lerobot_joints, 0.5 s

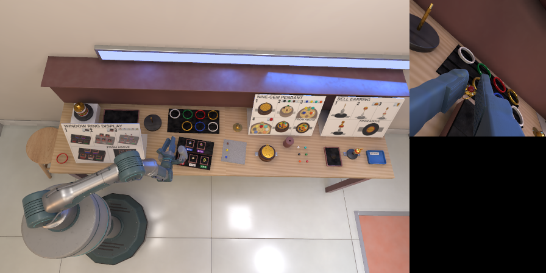R joints 60 71 97 116 67 -18, 525 -446 116, 95 0 -31, 15 -88 46, 14. Torso joints 312. Base. Camera -13 -637 1630, 36 0 -93, 11 -99 4
{"j1.pos": 59.9, "j2.pos": 71.1, "j3.pos": 97.0, "j4.pos": 116.1, "j5.pos": 66.7, "j6.pos": -17.6, "grip.pos": 15, "t1.pos": 311.7, "forward.pos": 0.0, "left.pos": 0.0, "turn_left.pos": 0.0}

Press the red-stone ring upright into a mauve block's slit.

{"j1.pos": 61.5, "j2.pos": 72.8, "j3.pos": 105.2, "j4.pos": 140.6, "j5.pos": 70.1, "j6.pos": -9.5, "grip.pos": 11, "t1.pos": 311.7, "forward.pos": 0.0, "left.pos": -0.1, "turn_left.pos": 0.0}
